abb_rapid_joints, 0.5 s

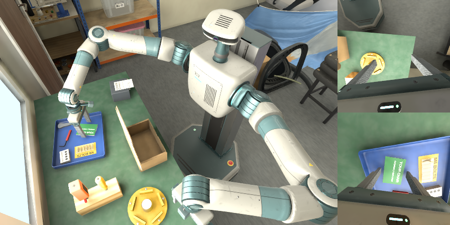R joints 108 43 -125 86 -75 69 -102, 671 -353 826, 0 0 -100, 66 75 0, 92. L joints 115 58 -101 104 -75 97 -135, 565 370 1000, 0 0 -100, 0 100 0, 128. Torso joints 594. Base. Camera 728 472 1815, -38 -49 -78, -78 63 -1
T_ROB_R: MoveAbsJ [108.4,43.3,-124.8,86.1,-74.7,69.5,-102.5], vmax, fine, tool0;
T_ROB_R: g_MoveTo 92.0;
T_ROB_L: MoveAbsJ [115.0,57.8,-100.9,103.6,-74.8,96.9,-134.5], vmax, fine, tool0;
T_ROB_L: g_MoveTo 128.0;
Set_torso [593.9];
Set_base [0.0,0.0,0.0];

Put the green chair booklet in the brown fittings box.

T_ROB_R: MoveAbsJ [105.9,44.0,-122.0,86.0,-76.8,70.2,-102.0], vmax, fine, tool0;
T_ROB_R: g_MoveTo 71.0;
